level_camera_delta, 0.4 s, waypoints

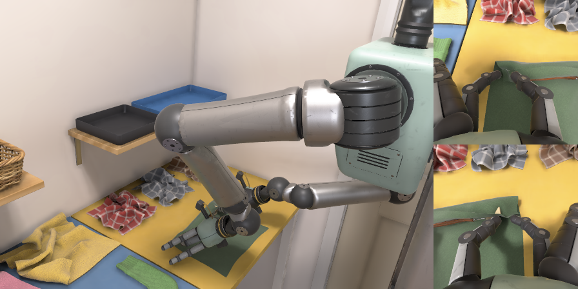R 86 717 1085, -66 62 44, 54 -1 84, 16, tips 0 -18 145, 23 103 129, 0 16 146, -23 102 130. L -31 715 903, -66 61 43, 54 0 84, 16, tips 0 18 145, 23 -101 130, 0 -16 147, -23 -100 132. Base. Camera 1549, 3 41 91, 100 -8 0

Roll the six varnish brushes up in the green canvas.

R502500500500500500501t500499500i500501500m500500500r500501499 L500500500499500499499t500500500i500498499m500500500r500496496 B500500500
